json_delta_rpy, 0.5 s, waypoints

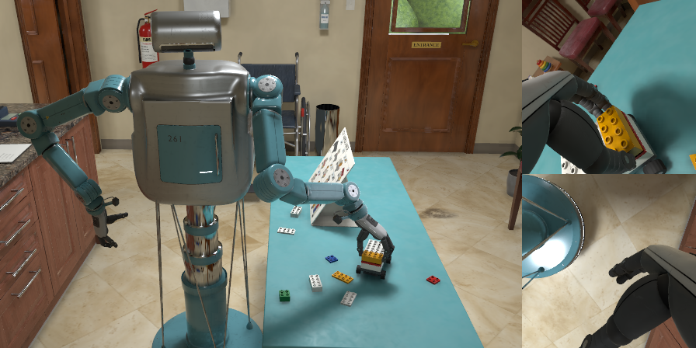R -3 -303 767, -73 41 -55, 45 -33 -83, 96, tips 15 -12 123, 21 106 124, 4 106 125. L 188 584 799, 0 0 -100, -36 -93 0, 57, tips 15 -11 124, 21 -83 125, 4 -84 125. Base. Camera 1617 286 1707, -92 -4 -40, -4 100 0

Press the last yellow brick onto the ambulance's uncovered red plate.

{"right": {"position": {"x": 0.0, "y": 0.4, "z": 0.1}, "thumb": {"thumb_x": 0.0, "thumb_y": 0.1, "thumb_z": 0.0}, "index": {"index_x": 0.0, "index_y": -0.1, "index_z": 0.0}, "middle": {"middle_x": 0.0, "middle_y": -0.1, "middle_z": 0.0}}, "left": {"position": {"x": -1.6, "y": -0.5, "z": -24.2}, "rotation": {"roll": -0.1, "pitch": 0.0, "yaw": 0.1}, "grip": 0.44, "thumb": {"thumb_x": 1.7, "thumb_y": -38.3, "thumb_z": -9.9}, "index": {"index_x": -0.5, "index_y": 26.7, "index_z": -4.9}, "middle": {"middle_x": 1.1, "middle_y": 14.6, "middle_z": -3.1}}, "base": {"forward": 0.0, "left": -0.2, "turn_left": 0.0}}
